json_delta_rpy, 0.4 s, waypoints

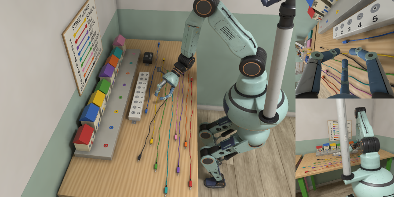R 427 57 833, 56 60 -57, -37 -43 -82, 28, tips 0 -22 147, 19 11 146, -19 11 147. Base. Camera 329 1078 1790, 11 -71 -69, -99 -13 -2

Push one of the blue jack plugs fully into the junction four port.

{"arm": {"position": {"x": 2.1, "y": 7.2, "z": -16.0}, "rotation": {"roll": 0.4, "pitch": 0.5, "yaw": -0.9}, "thumb": {"thumb_x": 0.0, "thumb_y": -0.5, "thumb_z": -0.4}, "index": {"index_x": -0.4, "index_y": 0.4, "index_z": 0.2}, "middle": {"middle_x": -0.8, "middle_y": 0.2, "middle_z": -0.2}}, "base": {"forward": 0.1, "left": 0.0, "turn_left": 0.0}}
